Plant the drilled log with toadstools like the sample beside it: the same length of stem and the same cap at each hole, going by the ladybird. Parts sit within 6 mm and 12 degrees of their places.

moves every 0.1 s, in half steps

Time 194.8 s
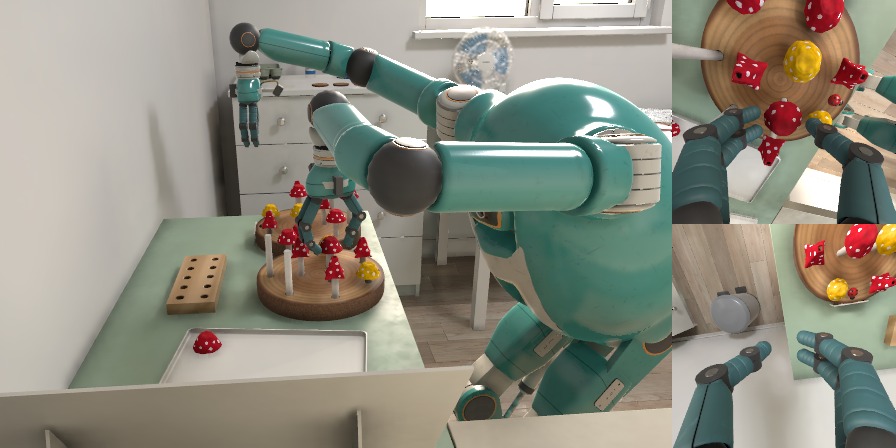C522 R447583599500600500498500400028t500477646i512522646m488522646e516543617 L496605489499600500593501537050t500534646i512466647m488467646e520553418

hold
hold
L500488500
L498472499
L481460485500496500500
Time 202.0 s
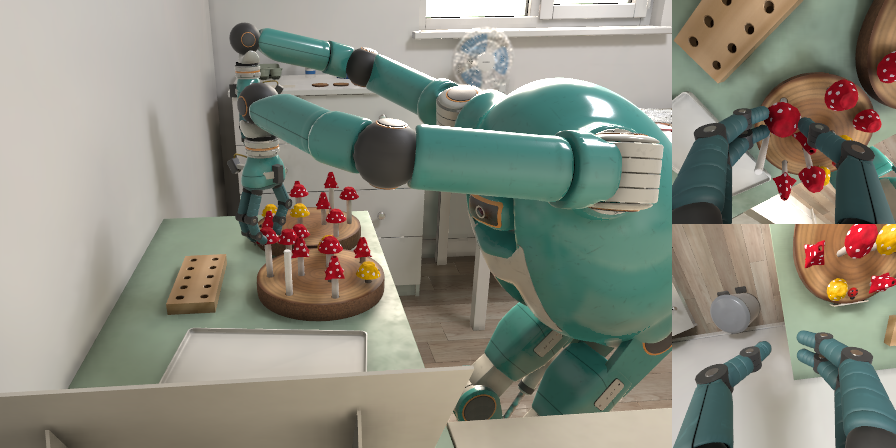C522 R447583599500600500498500400028t500477646i512522646m488522646e516543617 L466603495500600500562500578031t500524645i512476647m488476646e516552440

L500512500
L500512500
hold
hold
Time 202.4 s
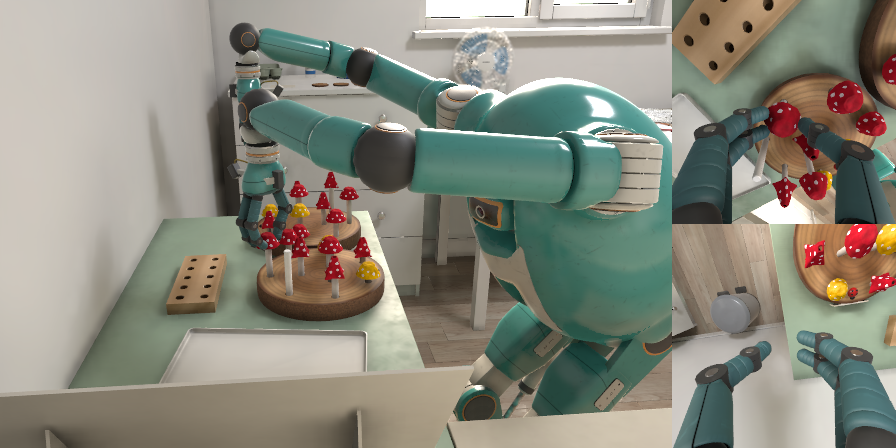C522 R447583599500600500498500400028t500477646i512522646m488522646e516543617 L466606495499600500562500578031t500524645i512476647m488476646e516553440

L500502500t500496499m500502500
Lt500498500i500502500m500501500
Lt500501500i500499500m500499500
Lt500502500i500498500m500498500
Lt500503500i500497500m500497500
Lt500504500i500496500m500496500
Lt500505500i500496500m500495500
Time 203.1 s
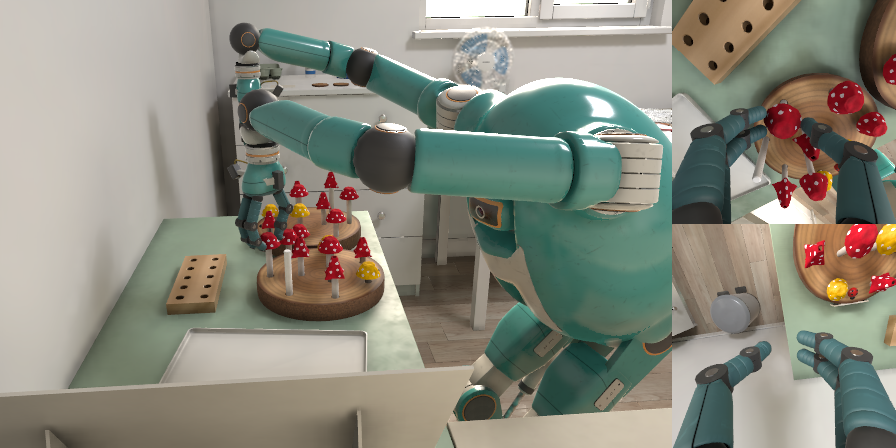C522 R447583599500600500498500400028t500477646i512522646m488522646e516543617 L466606495500600500562500578039t500528646i512472647m488473646e516553440

Lt500503500m500498500
Lm500499500
L500488500
L500474500i500500499
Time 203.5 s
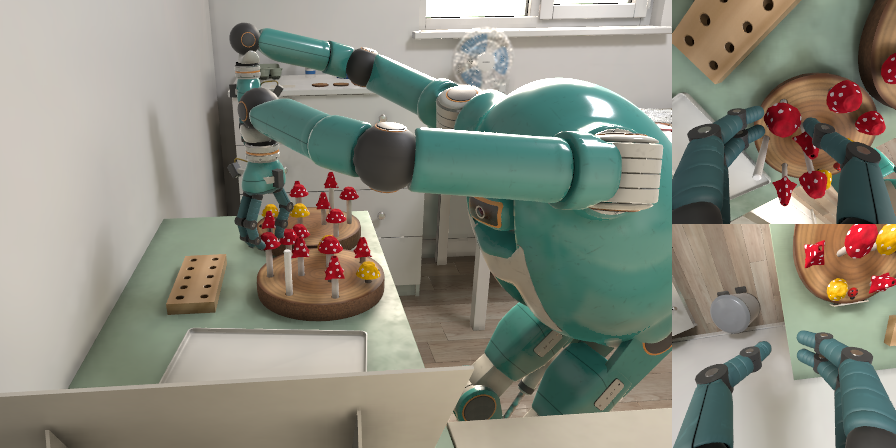C522 R447583599500600500498500400028t500477646i512522646m488522646e516543617 L466604495500600500562500578043t500530646i512470647m488471646e516553440

L501462491500496500500
L504458476500488500500
L507470451500472500500
L510490426500452500500
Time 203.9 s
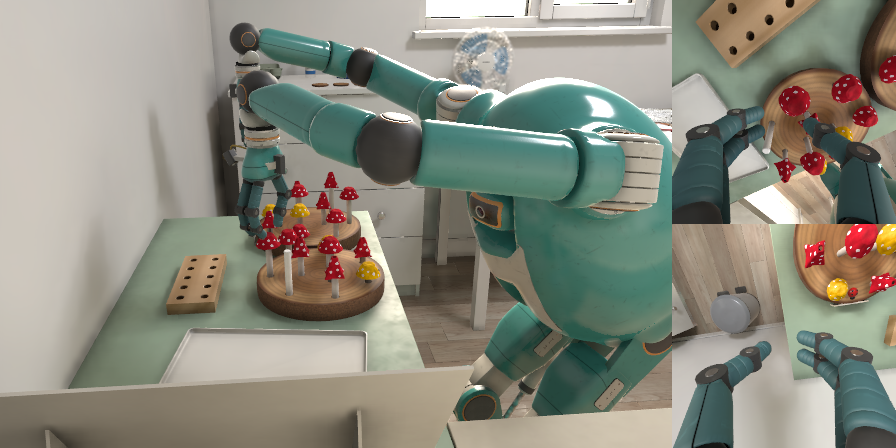C522 R447583599500600500498500400028t500477646i512522646m488522646e516543617 L467597488499600500550500587042t500530646i512470646m488471646e517549435

L511508415500440500500
L510514419500436500500
L510516426500436500500
L509518431500434500500
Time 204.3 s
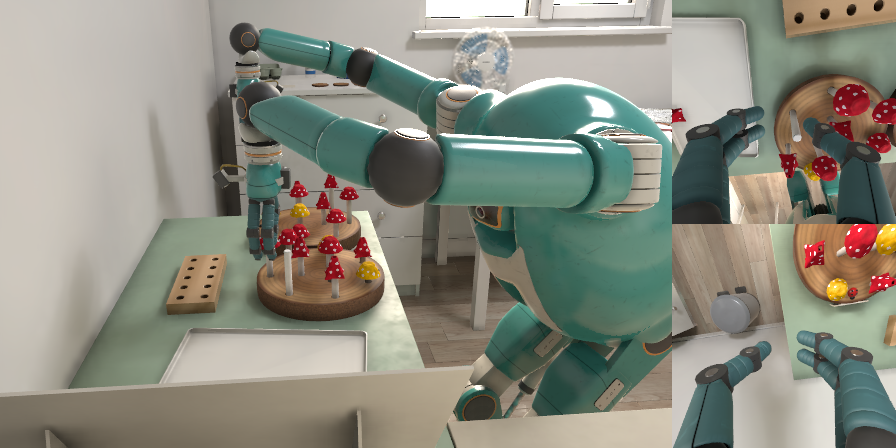C522 R447583599500600500498500400028t500477646i512522646m488522646e516543617 L469600471499600500505500600043t500530646i512470646m488471646e520550418

L507518434498434499500
L508518437498434499500
L509518438500434500500
L508518440500436500500
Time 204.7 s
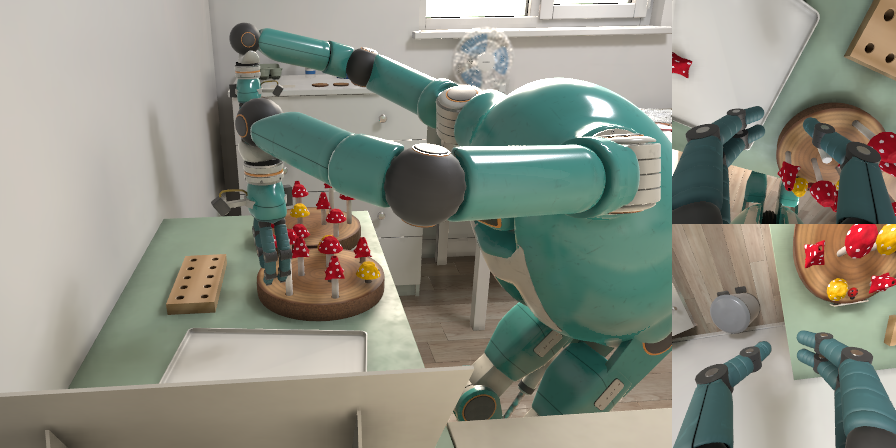C522 R447583599500600500498500400028t500477646i512522646m488522646e516543617 L471604459499600500463500593043t500530646i512470646m488471646e524552407

L508518440500434500500
L508518440500434500500
L506518439500434500500
L509520438500434500500
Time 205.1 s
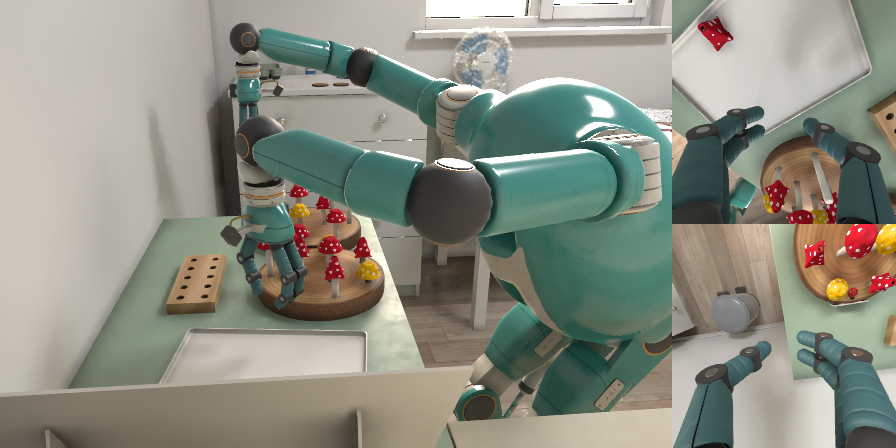C522 R447583599500600500498500400028t500477646i512522646m488522646e516543617 L472608444500600500420500560043t500530646i512470646m488471646e529554398

L508520437500436500500e526500462
L509520435500436500500
L508520432500434500500
L509524428500434500500
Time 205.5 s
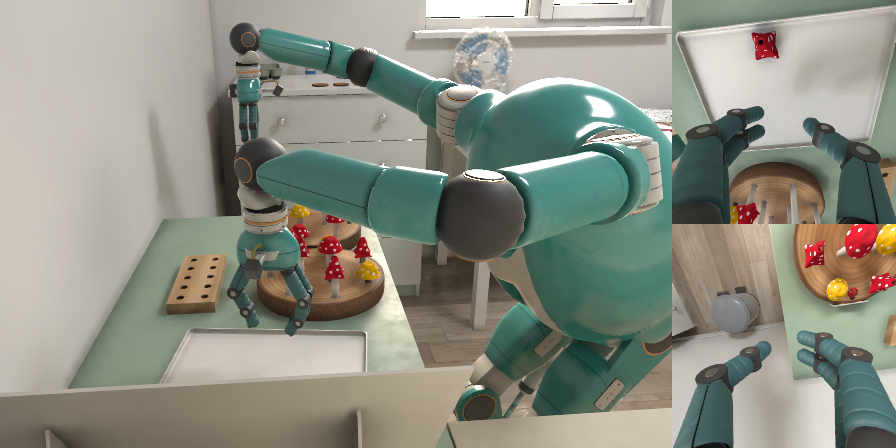C522 R447583599500600500498500400028t500477646i512522646m488522646e516543617 L474613430500600500401500515043t500530646i512470646m488471646e536555389

L511524422500438500500
L511524418500440500500
L509520428500452500500
L507514449500470500500
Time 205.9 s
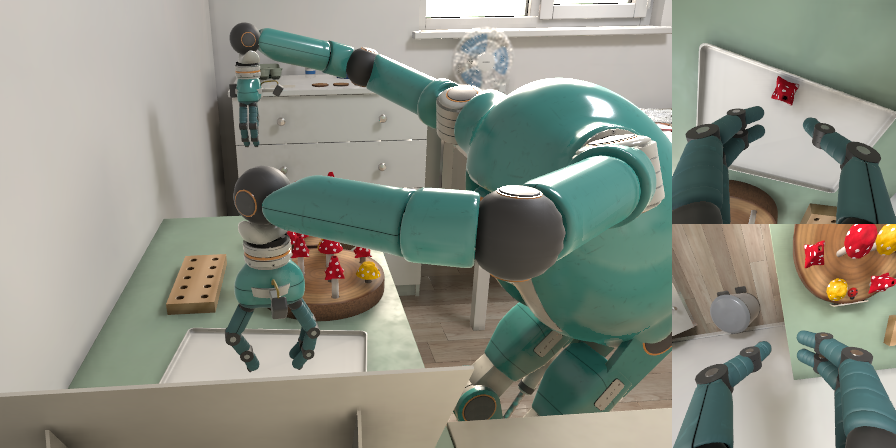C522 R447583599500600500498500400028t500477646i512522646m488522646e516543617 L476617414500600500403500476043t500530646i512470646m488471646e543557381

L503508471500484500500
L501504488
hold
hold
L500502503t500499499
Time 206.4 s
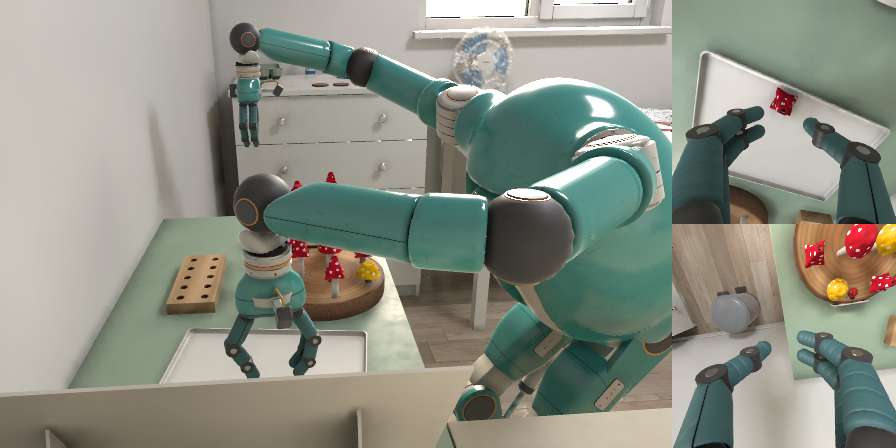C522 R447583599500600500498500400028t500477646i512522646m488522646e516543617 L477618411500600500404500472043t500530646i512470646m488471646e545557380

L499514504498506499500t500494499i500504500m500504500
L498530506498510499500t500495500
L499538504500508500500t500496500i500504500m500504500
L500538503t500496500i500504500m500504500
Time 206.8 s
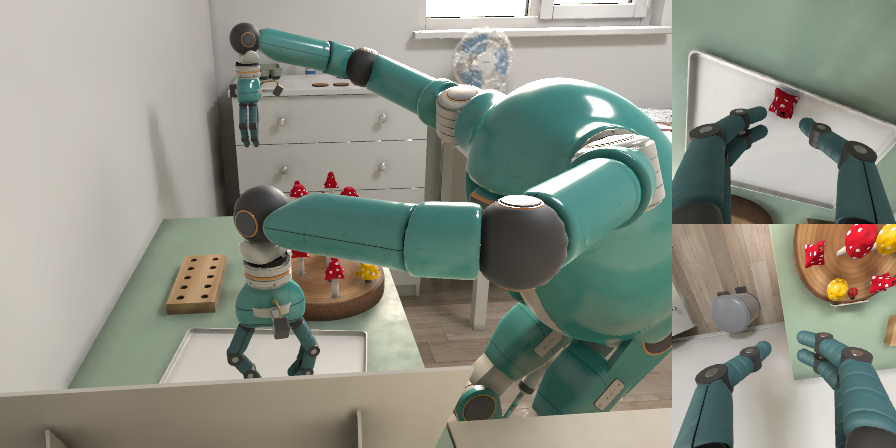C522 R447583599500600500498500400028t500477646i512522646m488522646e516543617 L477623412500600500403500477034t500525645i512474646m488474646e544560381

L499528502t500496500i500504500m500504500
L500518500t500496500i500504500m500504500
L500508500t500496500i500504500m500504500
Lt500496500i500504500m500504500
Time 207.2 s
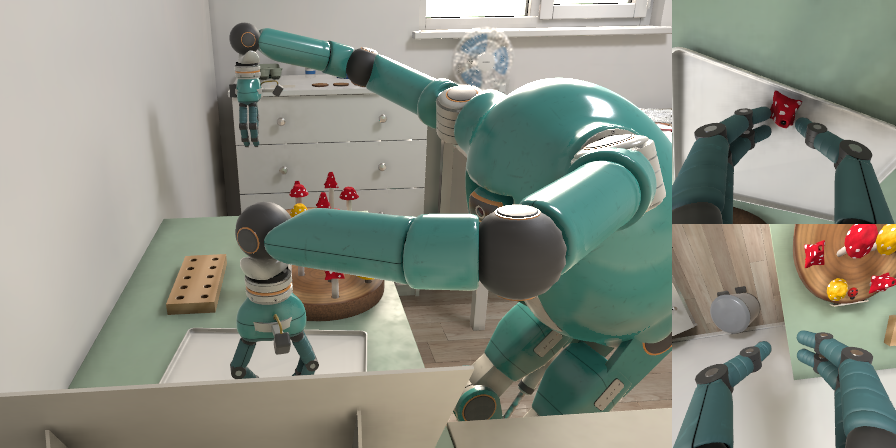C522 R447583599500600500498500400028t500477646i512522646m488522646e516543617 L477628413500600500403500477025t500521645i512478646m488479646e544562381

Lt500496500i500504500m500504500
Lt500496500i500504500m500504500
Lt500498500i500501500m500504500
Lt500501500i500499500m500504500
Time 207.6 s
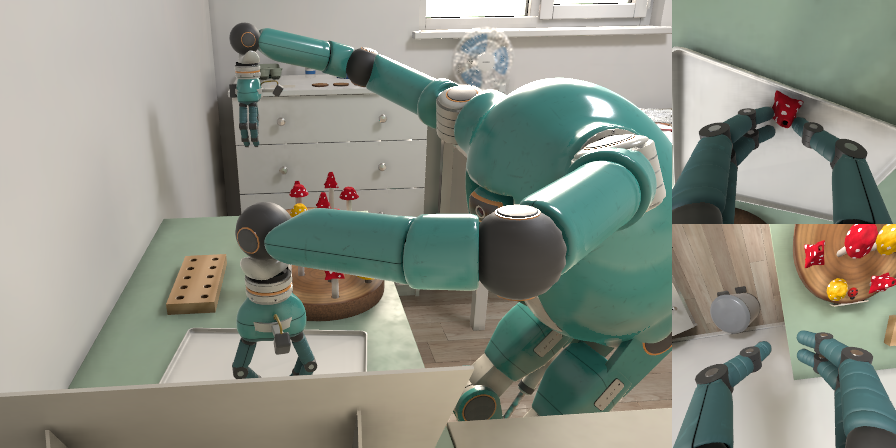C522 R447583599500600500498500400028t500477646i512522646m488522646e516543617 L477628413500600500403500477018t500517645i512481647m488484646e544562381

Lm500504500
Lm500504500
Lm500504500
Lm500504500
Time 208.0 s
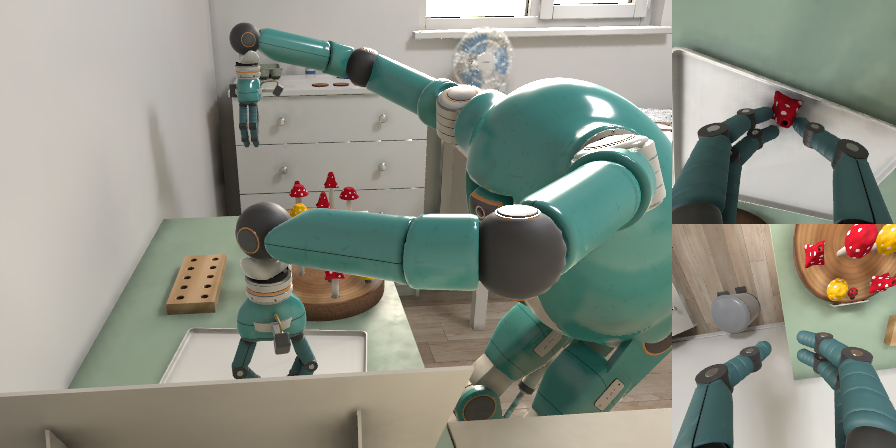C522 R447583599500600500498500400028t500477646i512522646m488522646e516543617 L477628413500600500403500477018t500519645i512480647m488488646e544562381

Lm500504500
Lm500504500
Lm500505500
Lm500502500
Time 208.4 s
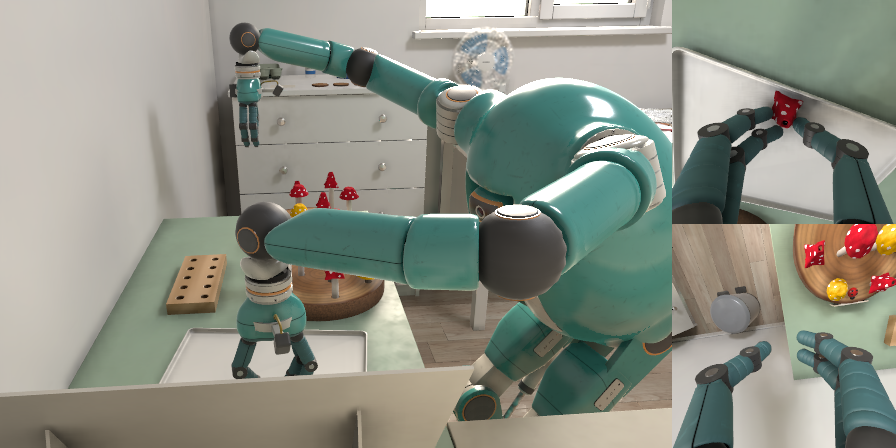C522 R447583599500600500498500400028t500477646i512522646m488522646e516543617 L477628413500600500403500477015t500519645i512480647m488493646e544562381

Lt500496499i500503499m500501499
Lt500497500i500503500m500502500
Lt500496500i500505500
L500498500t500499500i500502500m500501500
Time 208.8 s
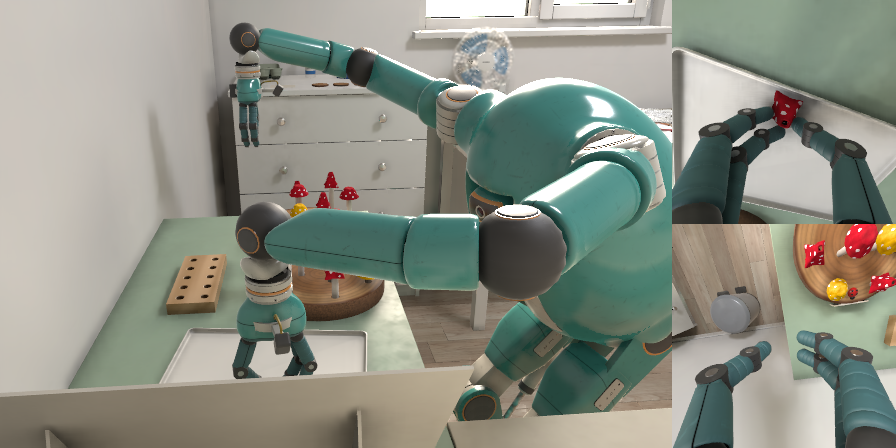C522 R447583599500600500498500400028t500477646i512522646m488522646e516543617 L477628413500600500403500477012t500517645i512481647m488495646e544562381

L500486500t500498499i500502499m500501499
L499470504t500495498i500504498m500503499
L499448526
L499434553500498500500t500496499i500505499
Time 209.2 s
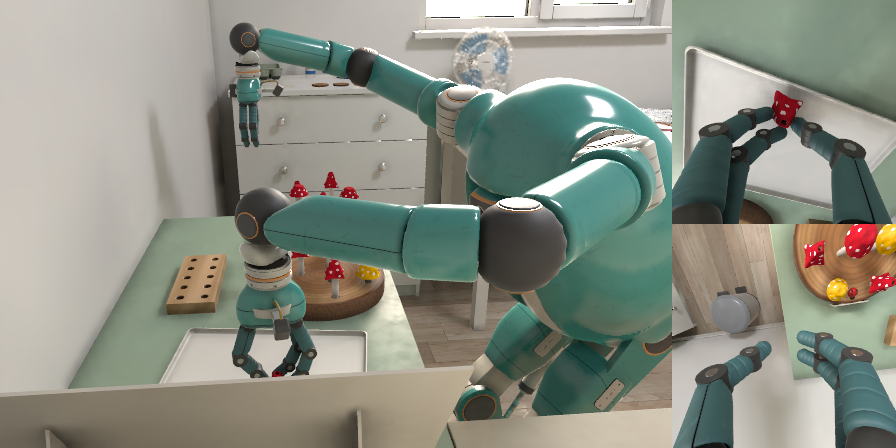C522 R447583599500600500498500400028t500477646i512522646m488522646e516543617 L476621415500600500403500477010t500516645i512481647m488497646e543559381

L496432583498496499500
L495438601498494499500e459468545
L494446613500494500500e451472556
L493452615500494500500e451476563
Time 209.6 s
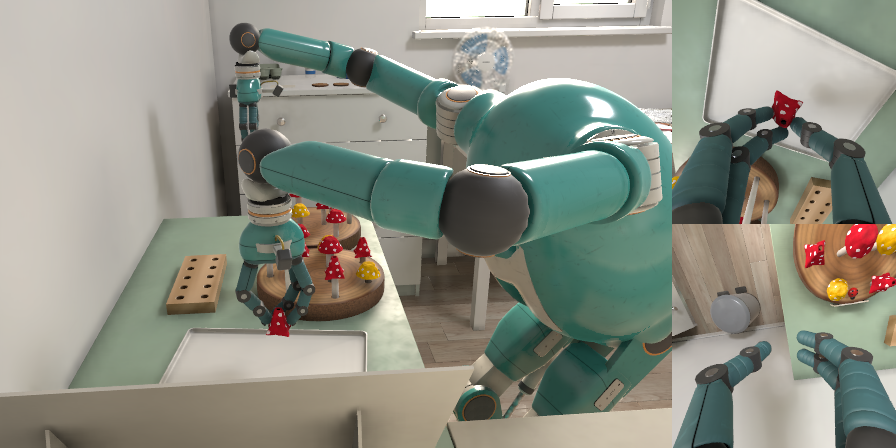C522 R447583599500600500498500400028t500477646i512522646m488522646e516543617 L475608435500600499404500473009t500516645i512481647m488498645e535553390

L493456617500492500500e451480570
L494460620500492500500e453478577
L494468620500492500500
L494472620500492500500
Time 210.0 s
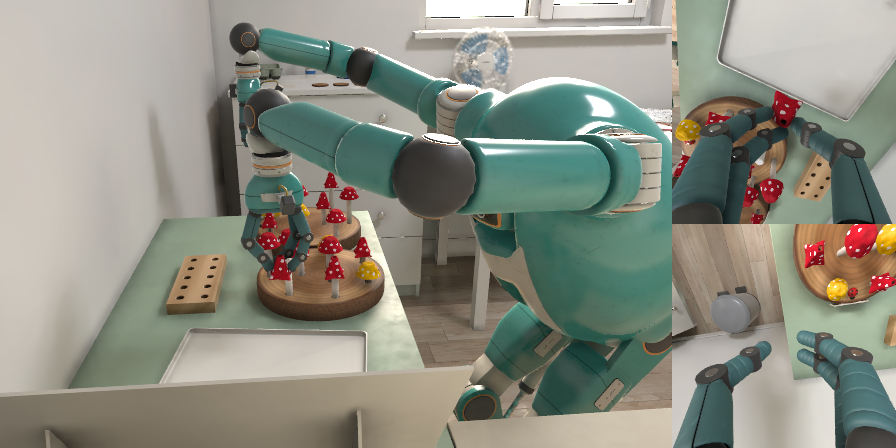C522 R447583599500600500498500400028t500477646i512522646m488522646e516542617 L474600458500600499405500468009t500516645i512481647m488498645e525548407

L494480613500494500500
L496490600502496501500
L496500573
L496506544500498500500
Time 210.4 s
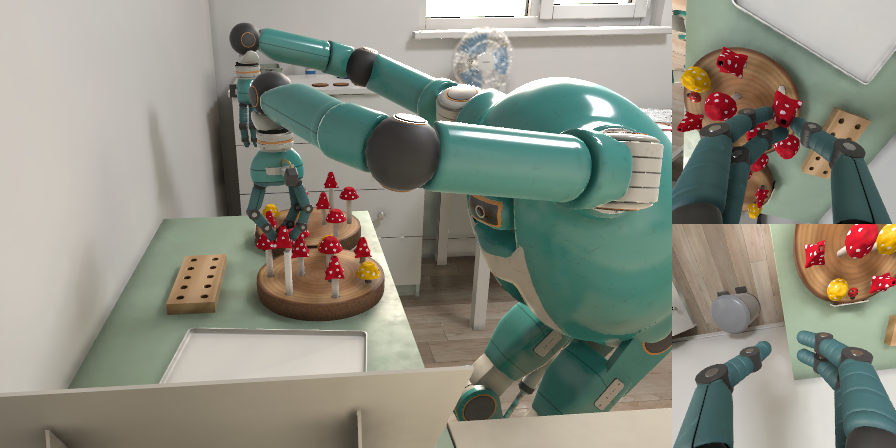C522 R447583599500600500498500400028t500477646i512522646m488522646e516542617 L473597482500600500407500464009t500516645i512481647m488498645e519547423

L499506519
hold
L500500500502500501500
hold
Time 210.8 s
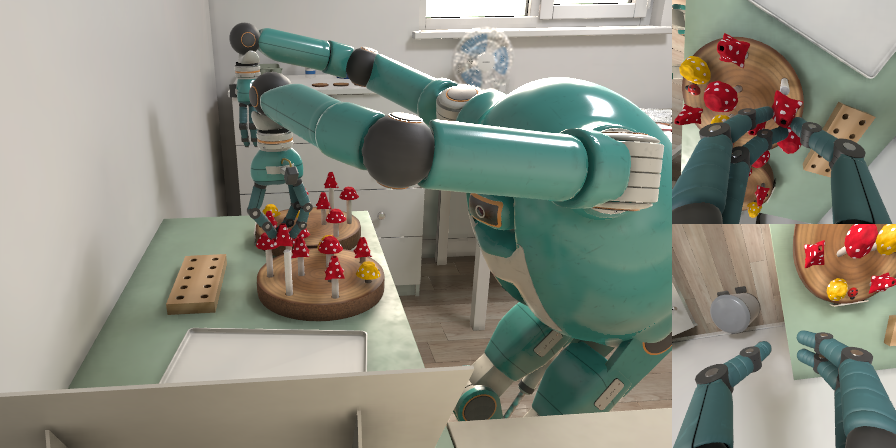C522 R447583599500600500498500400028t500477646i512522646m488522646e516542617 L473597484500600500407500464009t500516645i512481647m488498645e519547426

L501500498
L502502494500498500500
L502502490500496500500
L504502488500494500500
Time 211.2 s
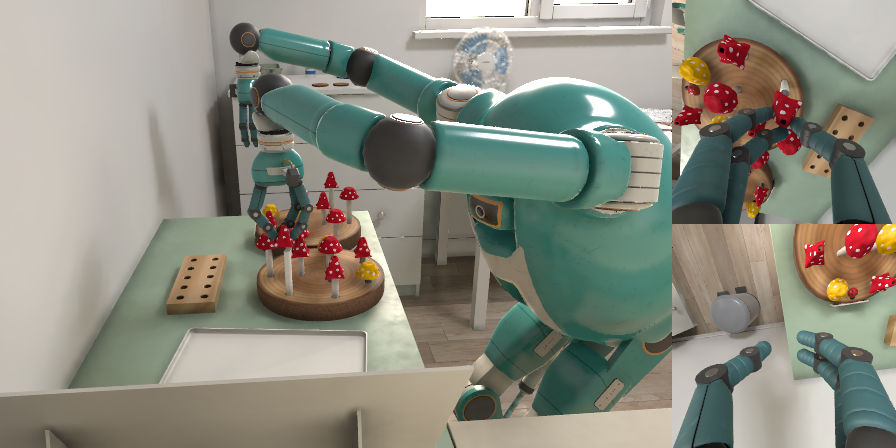C522 R447583599500600500498500400028t500477646i512522646m488522646e516542617 L473598483500600500407500462009t500516645i512481647m488498645e519547424

L502502490500494500500
L504502491500496500500
L504502491500496500500
L504502488500496500500
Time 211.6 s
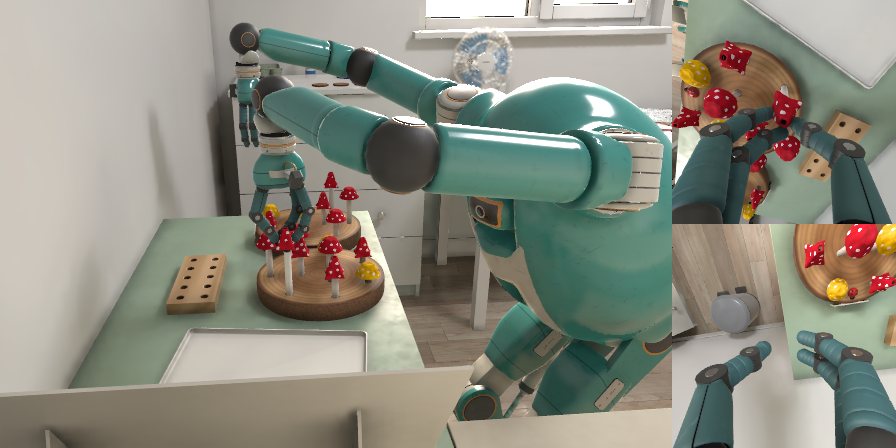C522 R447583599500600500498500400028t500477646i512522646m488522646e516542617 L474598481500600500409500459009t500516645i512481647m488498645e519547422

L502504490
L503506492
L502510497
L501512498
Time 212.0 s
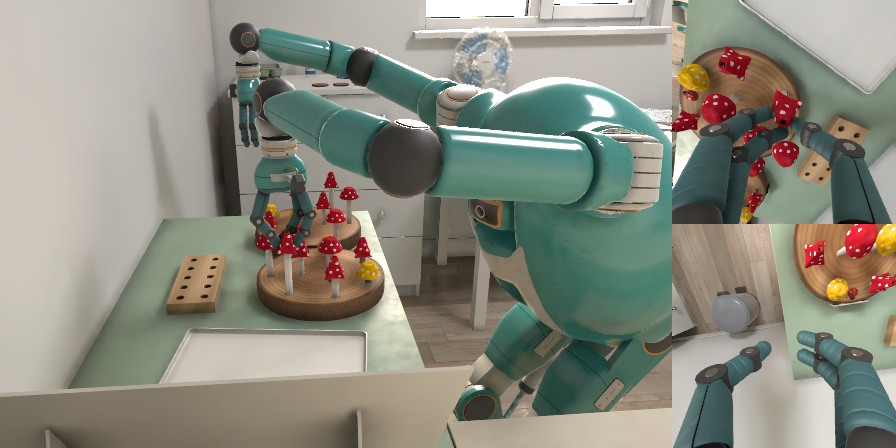C522 R447583599500600500498500400028t500477646i512522646m488522646e516542617 L475599479500600500409500458009t500516645i512481647m488498645e520548420

L500512500
L500512500
L500512500
L500510500
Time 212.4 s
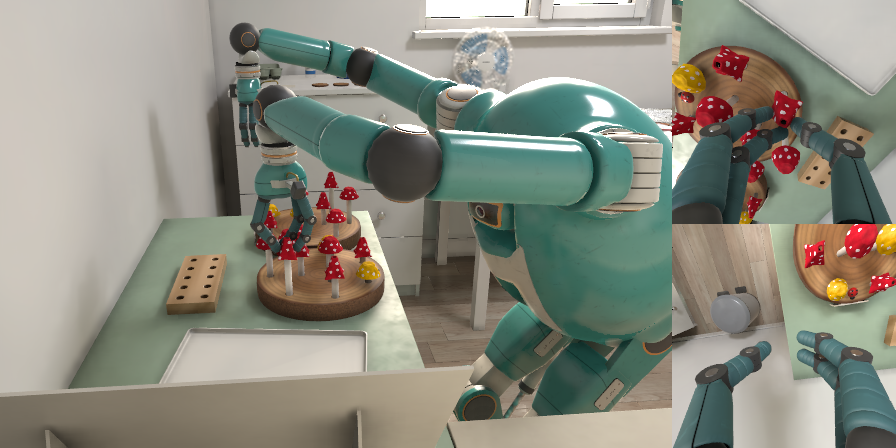C522 R447583599500600500498500400028t500477646i512522646m488522646e516542617 L475602479500600500409500458009t500516645i512481647m488498645e520549420

L500510500
L500512500
L500510500
L500500500
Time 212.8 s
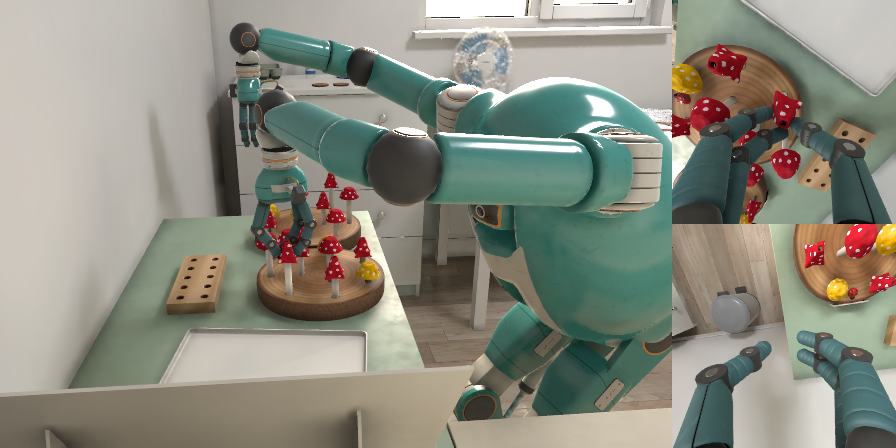C522 R447583599500600500498500400028t500477646i512522646m488522646e516542617 L475604479500600500409500458009t500516645i512481647m488498645e520550420

hold
hold
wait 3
Lt500498499
Lt500499500i500502499
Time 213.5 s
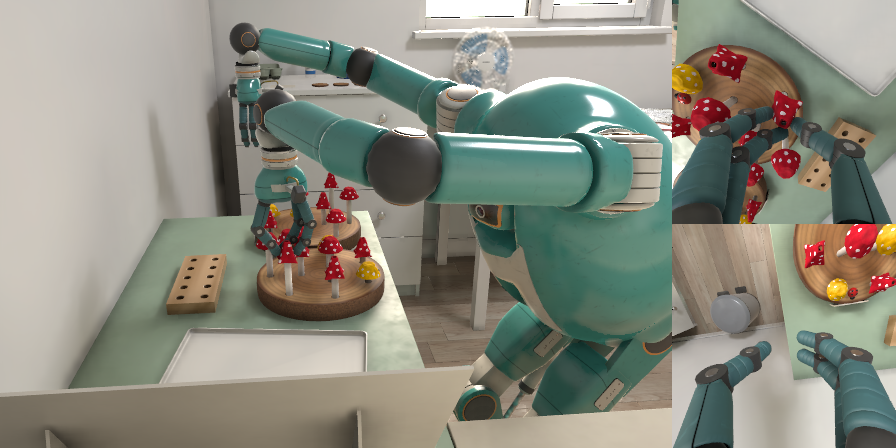C522 R447583599500600500498500400028t500477646i512522646m488522646e516542617 L475604479500600500409500458009t500516645i512481647m488498645e520550420

Lt500501500i500499500
Lt500502500i500498500m500498500
Lt500503500i500497500m500496500
Lt500504500i500496500m500495500
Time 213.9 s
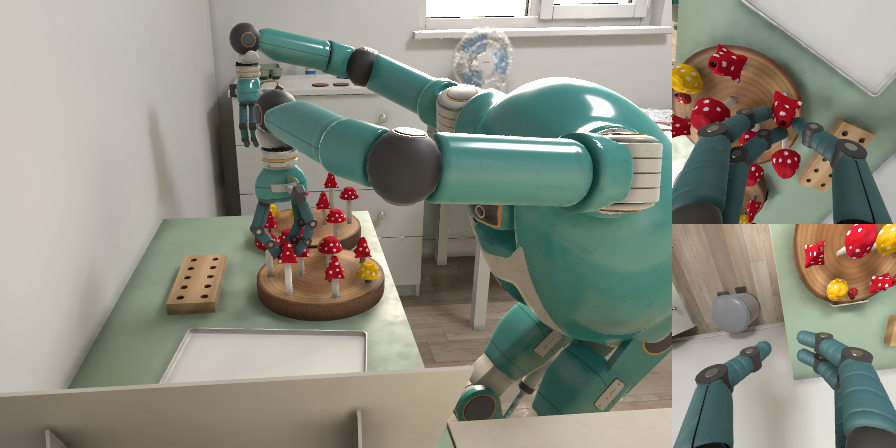C522 R447583599500600500498500400028t500477646i512522646m488522646e516542617 L475604479500600500409500458012t500517645i512479647m488497645e520550420

Lt500510500i500490500m500482501
Lt500512500i500488500m500478501
Lt500509500i500493500m500480501
Li500500499
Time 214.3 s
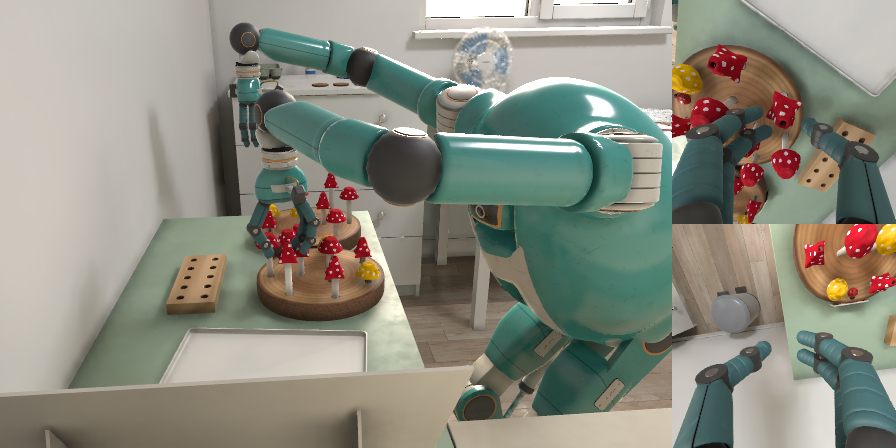C522 R447583599500600500498500400028t500477646i512522646m488522646e516542617 L475604479500600500409500458040t500529646i512468647m488477646e520550420

Li500502500m500494500
Li500502500
L500498500
L501486498
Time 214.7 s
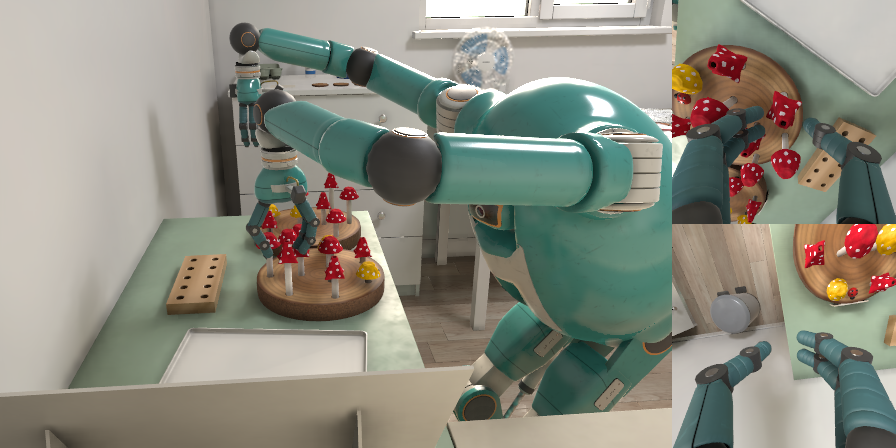C522 R447583599500600500498500400028t500477646i512522646m488522646e516542617 L475604479500600500409500458043t500531646i512470647m488471646e520550420

L503470495
L516450470500502500500
L536438438500504500500
L553438410501508498500
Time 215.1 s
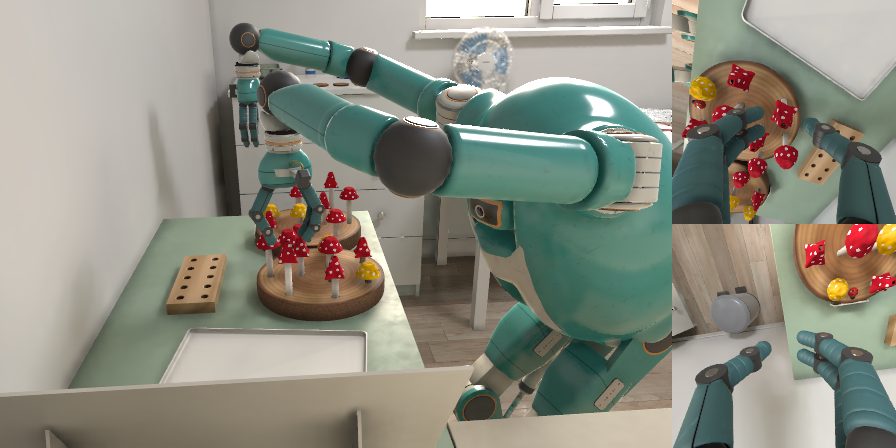C522 R447583599500600500498500400028t500477646i512522646m488522646e516542617 L479594473500600500409500459043t500531646i512470647m488471646e523545413

L561446396501510498500
L565458387498512499500
L566468385498512499500
L565478389500512497500
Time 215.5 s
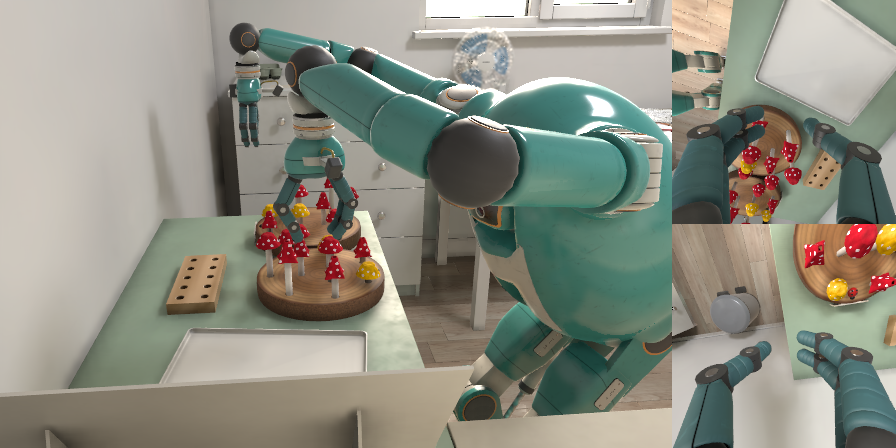C522 R447583599500600500498500400028t500477646i512522646m488522646e516542617 L492584449499600500406499467043t500531646i512470647m488471646e536542391

L561486396500510497500
L547496418500506497500
L529502447
L513502475500502500500
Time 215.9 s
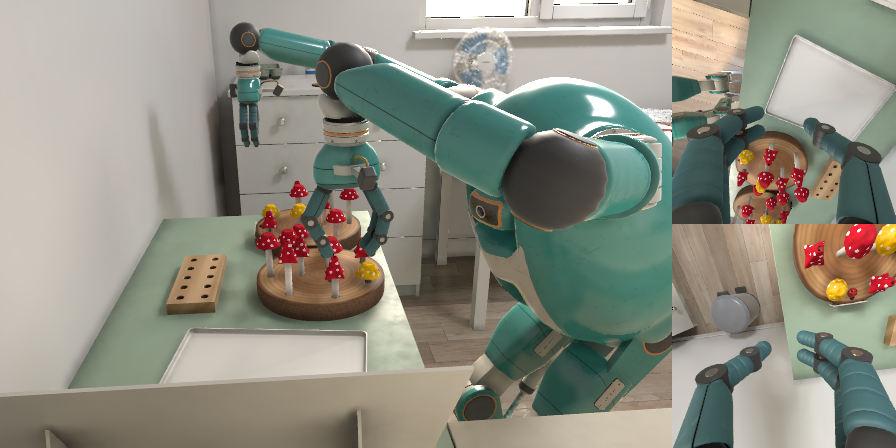C522 R447583599500600500498500400028t500477646i512522646m488522646e516542617 L502583432500600500404500471043t500531646i512470647m488471646e551542378

hold
L500502500
hold
L500500500
